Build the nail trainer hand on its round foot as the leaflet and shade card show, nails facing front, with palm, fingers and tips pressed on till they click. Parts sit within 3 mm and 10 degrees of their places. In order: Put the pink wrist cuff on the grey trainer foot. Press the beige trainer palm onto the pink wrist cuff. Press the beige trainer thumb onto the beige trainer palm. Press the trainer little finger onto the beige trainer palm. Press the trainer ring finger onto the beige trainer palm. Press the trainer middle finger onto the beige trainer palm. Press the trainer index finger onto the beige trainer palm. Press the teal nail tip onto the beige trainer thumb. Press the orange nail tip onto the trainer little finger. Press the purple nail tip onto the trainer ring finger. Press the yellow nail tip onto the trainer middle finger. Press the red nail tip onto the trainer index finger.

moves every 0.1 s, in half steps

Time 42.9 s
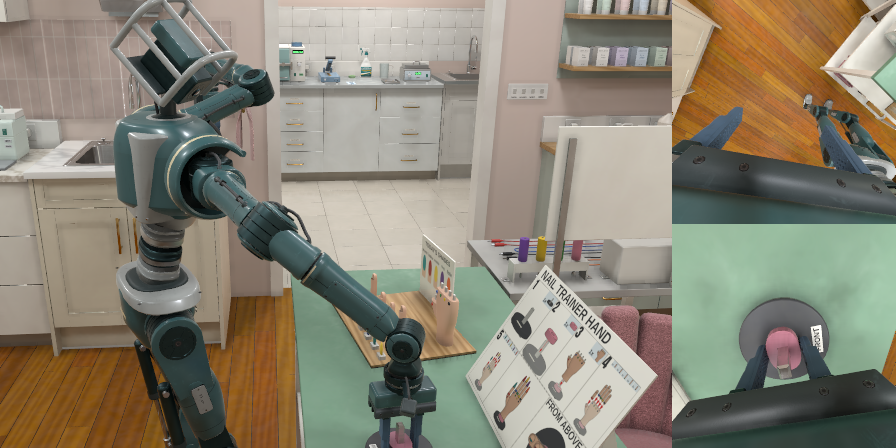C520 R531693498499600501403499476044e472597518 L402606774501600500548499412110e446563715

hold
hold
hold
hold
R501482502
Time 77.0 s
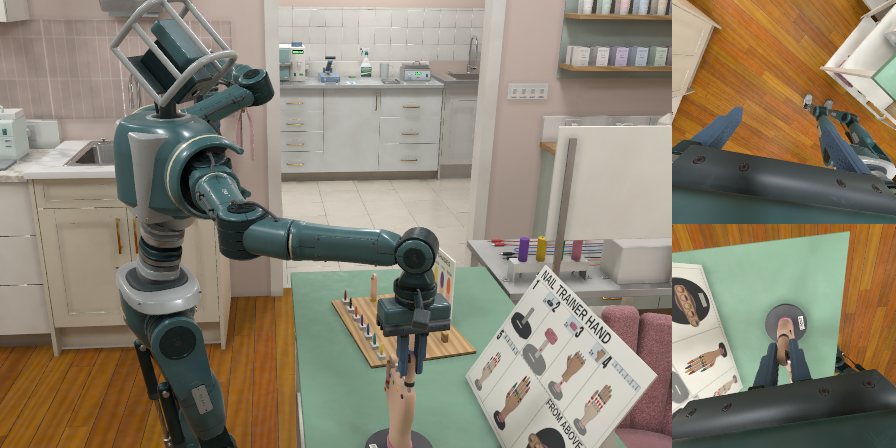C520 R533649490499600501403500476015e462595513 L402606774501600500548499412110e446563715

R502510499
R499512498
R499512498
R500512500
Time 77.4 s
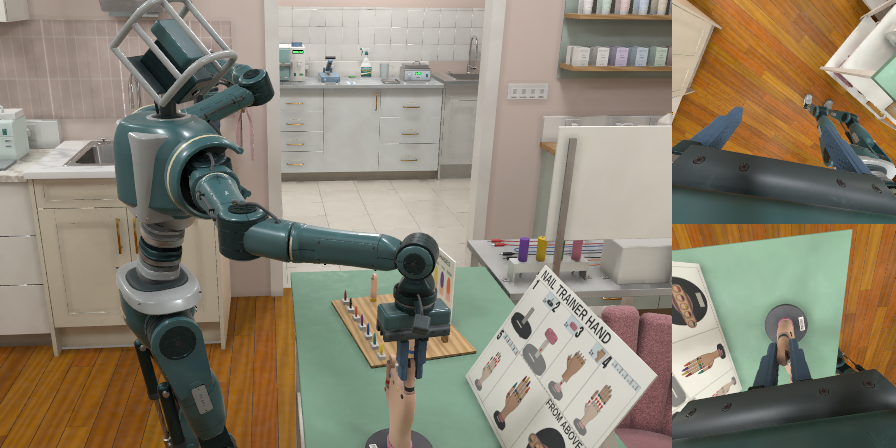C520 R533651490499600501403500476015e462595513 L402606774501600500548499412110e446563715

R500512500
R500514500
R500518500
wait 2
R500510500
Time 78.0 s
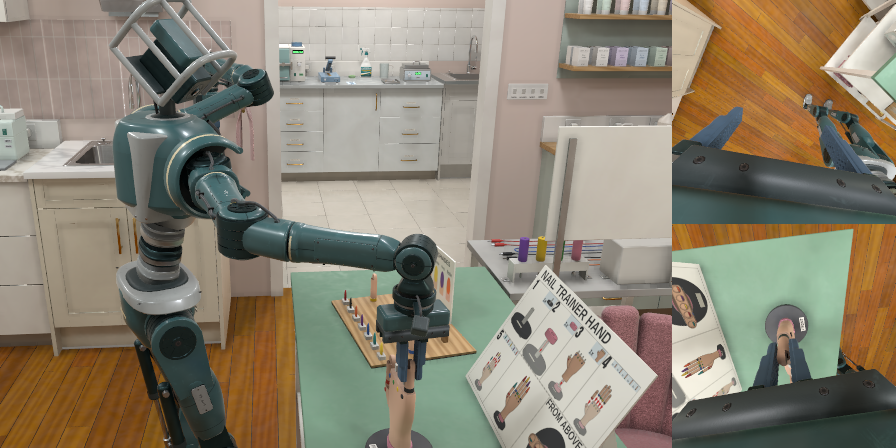C520 R533652490500600501403500476015e462595513 L402607774501600500548499412110e446563715

R500504500501500502516
R500502500
hold
hold
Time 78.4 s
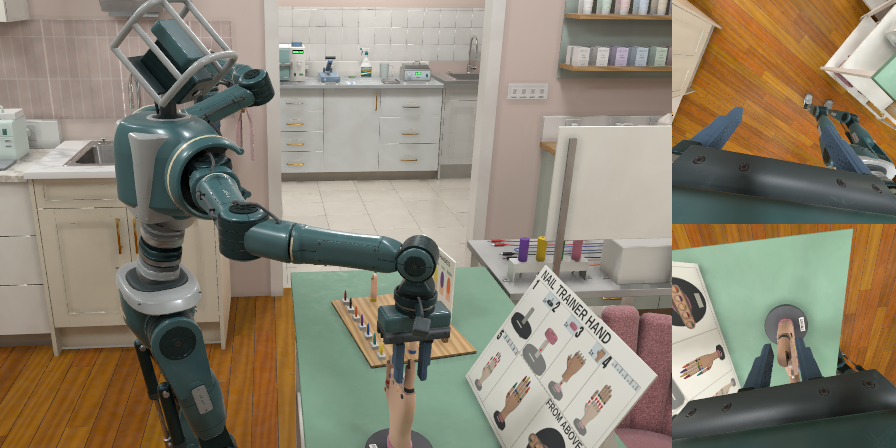C520 R533652490499600501403499476031e462595513 L402606774501600500548499412110e446563715

hold
hold
R500482500
R500460500
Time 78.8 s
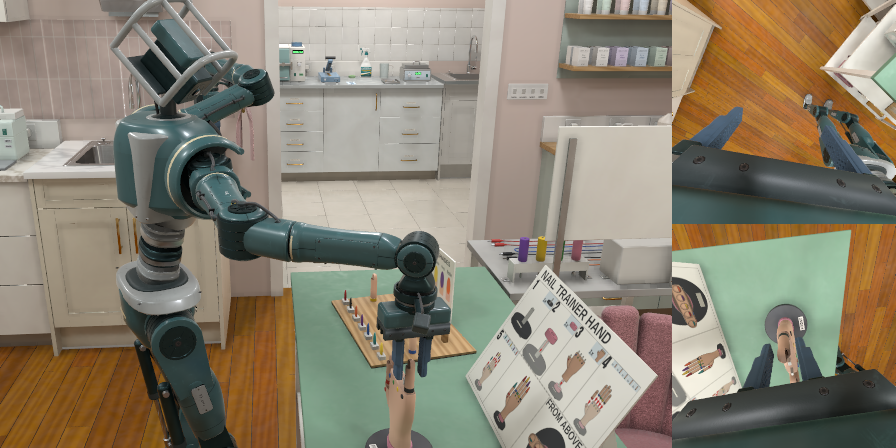C520 R533649490499600501403499476031e462595513 L402606774501600500548499412110e446563715

R500440500
R499430504
R498444520
R499466540500500500509
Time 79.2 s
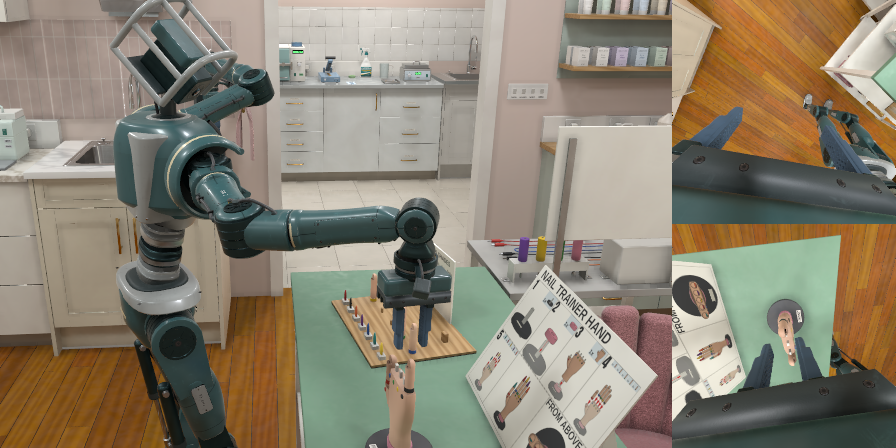C520 R533636493500600501403500476031e462594513 L402606774501600500548499412110e446563715

R499498566e484510495
R497522585e479512494
R497530598e484508495
R496532602502498499500e491502497
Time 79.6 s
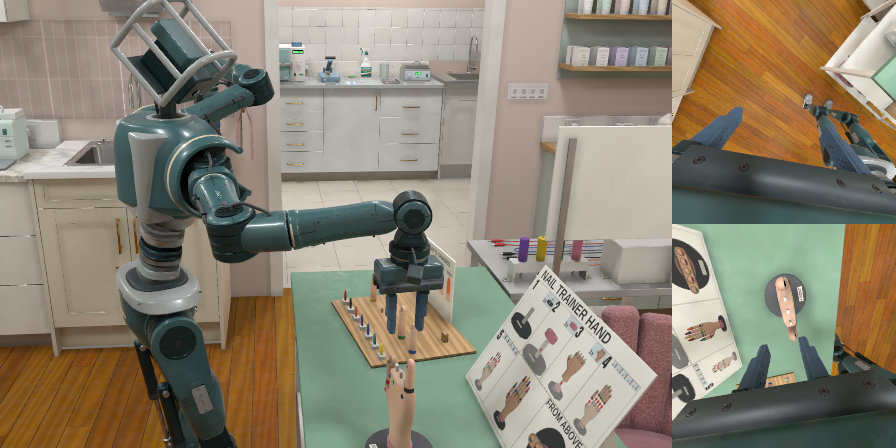C520 R532641512500600500403500476040e458596512 L402606774501600500548499412110e446563715

R495532605e496506499
R496528607
R496524609
R496522607
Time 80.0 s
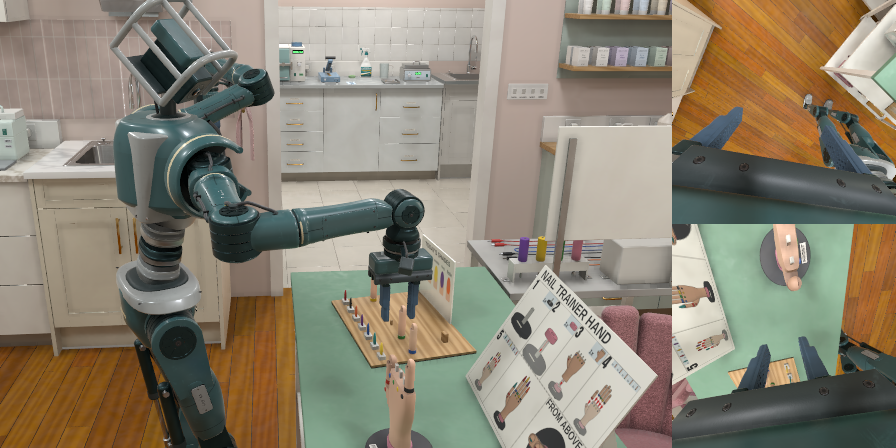C520 R531646532500600500403500475040e459596512 L402606774501600500548499412110e446563715

R496520609500498500500
R496518607
R496518609
R496516609
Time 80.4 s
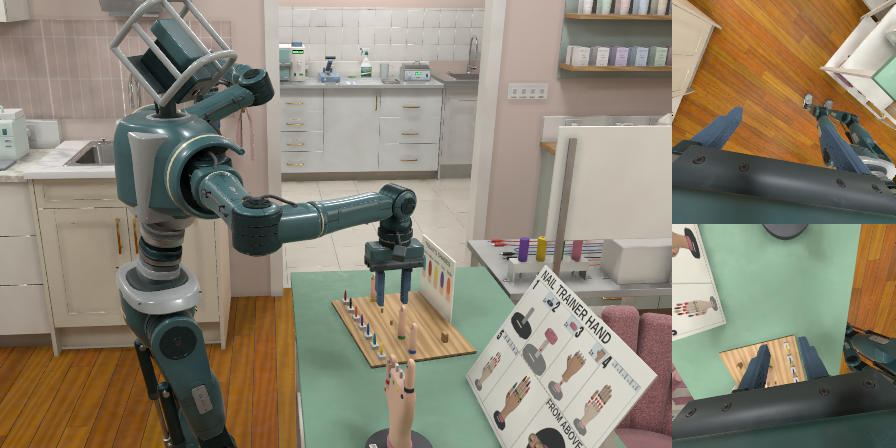C520 R530651559500600500403500475040e468594515 L402606774501600500548499412110e446563715

R496516607
R496516607502498499500
R496514607
R496514609
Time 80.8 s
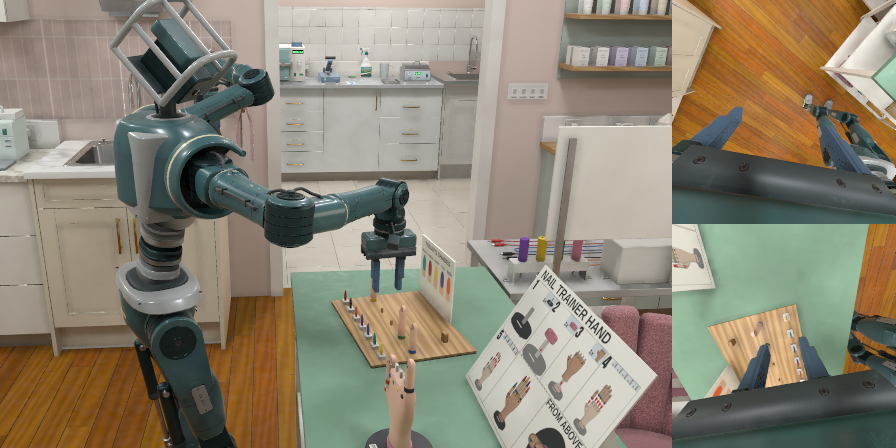C520 R529654583500600500403500474040e481593523 L402606774501600500548499412110e446563715

R496516609e568492557 Le500500500
R496516609
R498514606
R496518607500498500500
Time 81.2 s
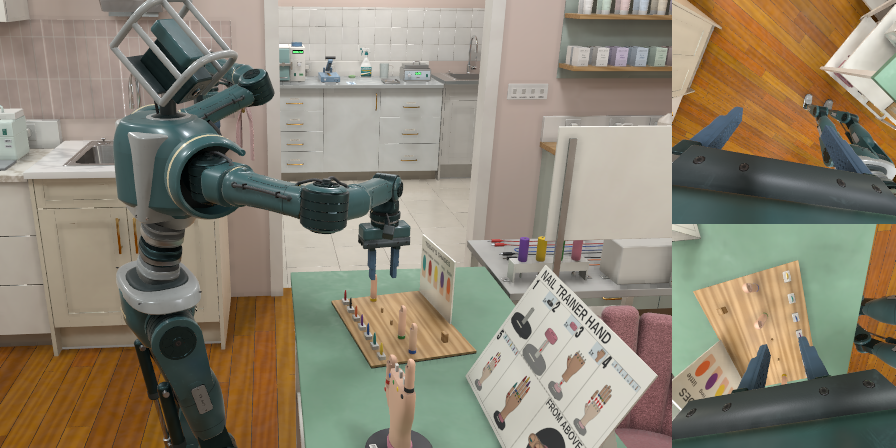C520 R529657604499600500403500474040e496592537 L402606774501600500548499412110e446563715

R494518608
R494516608
R495514609502498499500e545502590
R496512609e538500595
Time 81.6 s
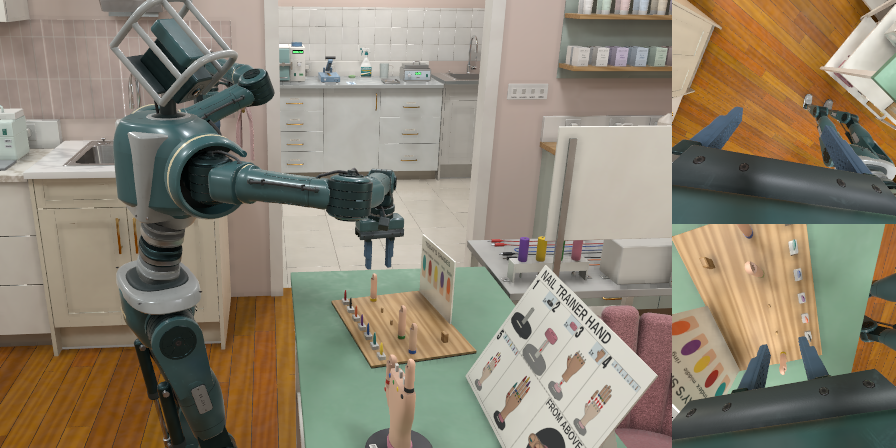C520 R528661631499600500404499472040e508593557 L402606774501600500548500412110e446563715

R496512607e531502597
R495514605
R496526583
R497542560
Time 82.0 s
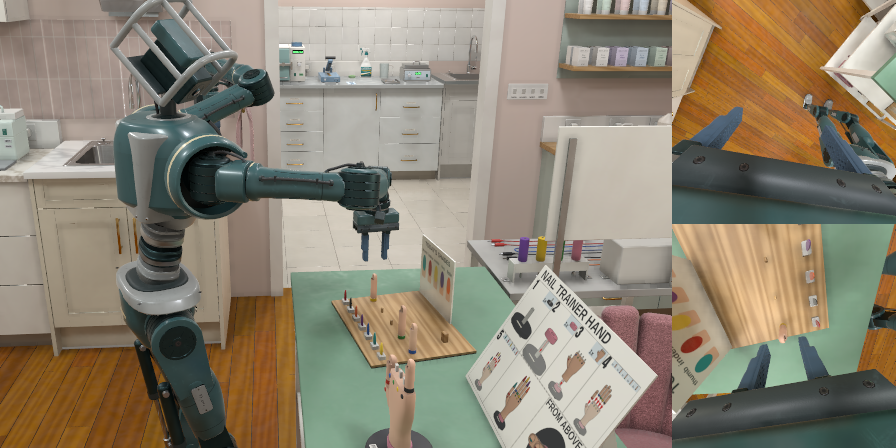C520 R527666651499600500404499473040e513595578 L402606774501600500548499412110e446563715

R499546530
R499540509
R500524500
hold
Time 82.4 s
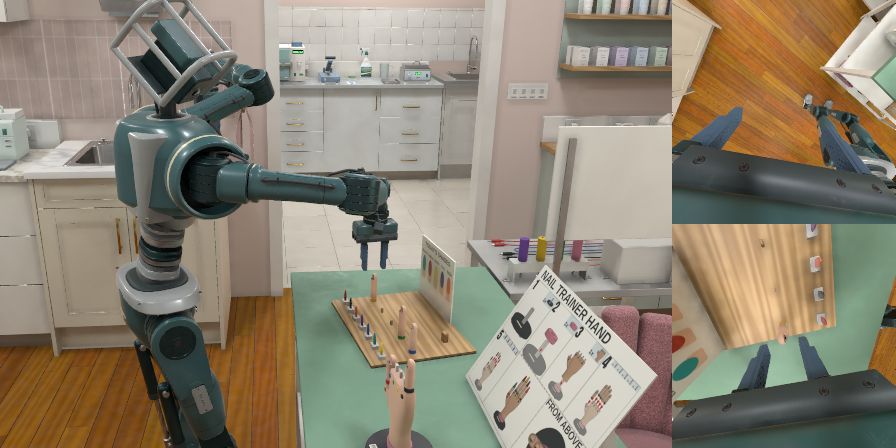C520 R527673654500600500404500473040e514599582 L402606774501600500548499412110e446563715

R500500500
R500500500
R500502500
R502512499
R504526499
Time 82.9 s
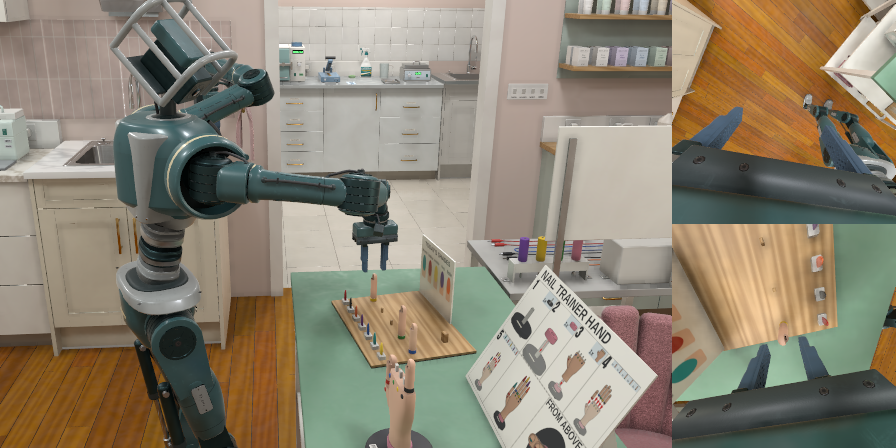C520 R527675654500600501404500472040e513599582 L402606774501600500548499412110e446563715

R504538499
R502546499502500499500
R500542500
R500532500
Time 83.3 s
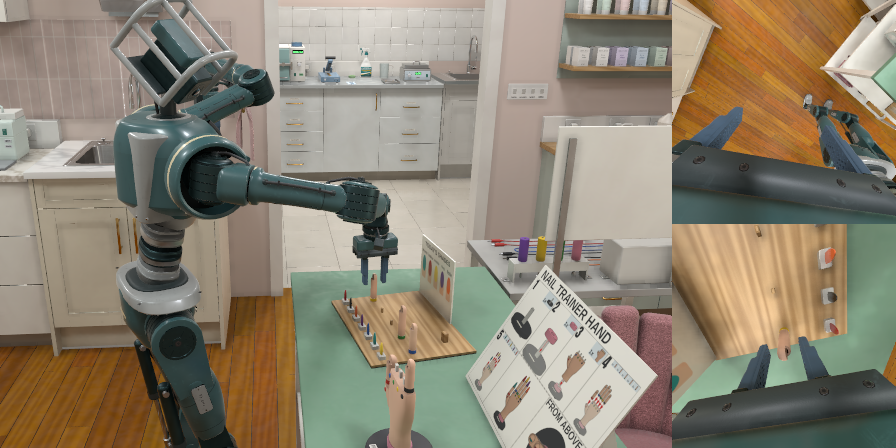C520 R527684654500600501404500472040e513604584 L402606774501600500548499412110e446563715

R500516500
hold
R500500500
R500500500500500500460
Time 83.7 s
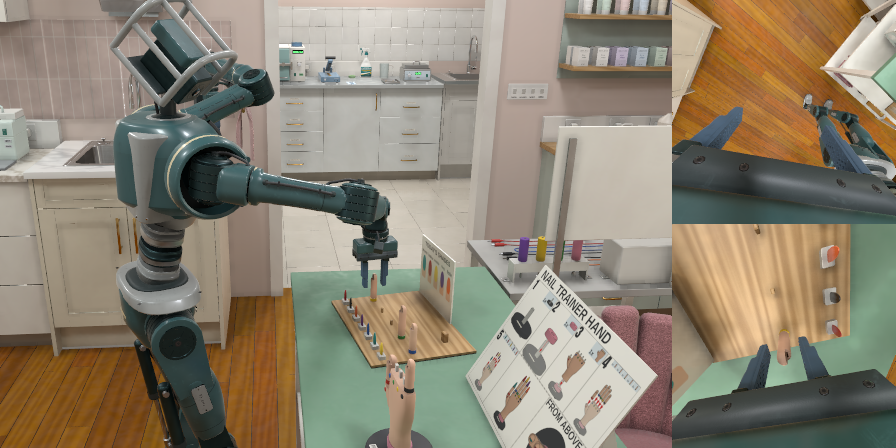C520 R527685654500600501404500472040e513605584 L402606774501600500548499412110e446563715

hold
hold
hold
hold
